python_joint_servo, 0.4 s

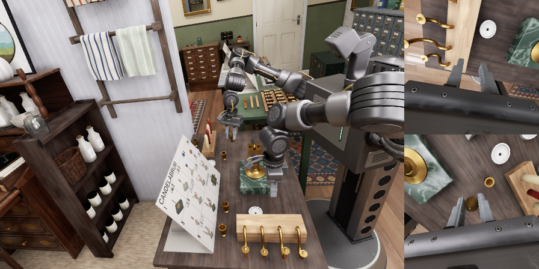R joints 124 37 -116 119 -69 17 -59, 483 -246 164, 9 6 -99, 75 -66 3, 25. L joints 134 21 -126 117 -56 28 -17, 465 178 186, 0 0 -100, -32 -95 0, 31. Torso joints 580. Base. Camera 728 692 780, -9 -85 -51, -97 19 -15
right.servo_j([2.170, 0.646, -2.023, 2.075, -1.207, 0.302, -1.024])
right.gripper.move(0.025)
left.servo_j([2.338, 0.369, -2.203, 2.045, -0.975, 0.491, -0.298])
left.gripper.move(0.031)
torso.move(0.580)
base.move(0.000, 0.000, 0.000)

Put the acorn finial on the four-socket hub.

right.servo_j([2.230, 0.531, -1.945, 1.995, -1.155, 0.566, -1.539])
right.gripper.move(0.014)
left.servo_j([2.340, 0.370, -2.202, 2.046, -0.976, 0.493, -0.298])
